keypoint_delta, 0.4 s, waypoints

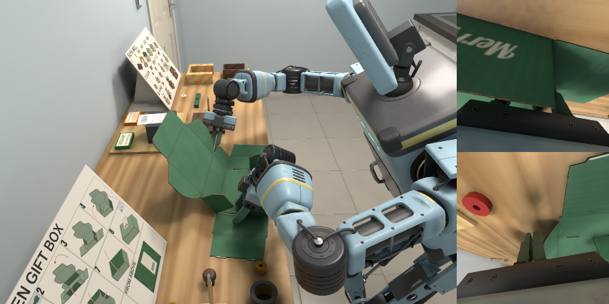R -77 688 1058, -24 85 -47, 97 19 -16, 4. L 1 711 760, -49 87 6, -13 0 -99, 59. Base. Camera 729, -2 56 83, 100 4 0

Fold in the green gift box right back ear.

R568494471455487522460499519 L494523500502499493502500502 B500500500
